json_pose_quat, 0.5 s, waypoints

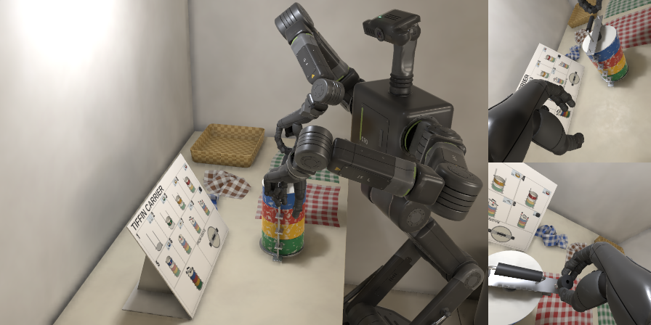R 323 -62 294, 0 -1 -100, 65 -76 1, 17, tips 15 30 124, 24 62 125, 7 62 125, -10 43 56, -22 42 51. L 474 292 323, 0 0 -100, -18 98 0, 45, tips 15 -17 124, 24 -76 126, 6 -77 125, -10 -40 66, -22 -39 60. Base. Camera 901 1257 954, -28 -85 -44, -95 31 0
{"right": {"position": [0.323, -0.062, 0.294], "rotation": [0.003, 0.938, 0.346, -0.001], "gripper": 0.017, "thumb": [0.015, 0.030, 0.124], "index": [0.024, 0.062, 0.125], "middle": [0.007, 0.062, 0.125], "ring": [-0.010, 0.043, 0.056], "little": [-0.022, 0.042, 0.051]}, "left": {"position": [0.474, 0.292, 0.323], "rotation": [0.001, 0.088, -0.996, 0.001], "gripper": 0.045, "thumb": [0.015, -0.017, 0.124], "index": [0.024, -0.076, 0.126], "middle": [0.006, -0.077, 0.125], "ring": [-0.010, -0.040, 0.066], "little": [-0.022, -0.039, 0.060]}, "base": [0.000, 0.000, 0.000]}

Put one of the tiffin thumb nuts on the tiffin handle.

{"right": {"position": [0.323, -0.062, 0.290], "rotation": [0.001, 0.856, 0.517, 0.002], "gripper": 0.002, "thumb": [0.017, 0.052, 0.116], "index": [0.022, 0.051, 0.122], "middle": [0.006, 0.051, 0.120], "ring": [-0.011, 0.043, 0.056], "little": [-0.022, 0.042, 0.050]}, "left": {"rotation": [0.001, 0.088, -0.996, 0.000], "thumb": [0.015, -0.016, 0.124], "index": [0.024, -0.077, 0.126], "middle": [0.007, -0.077, 0.125], "little": [-0.021, -0.039, 0.060]}}
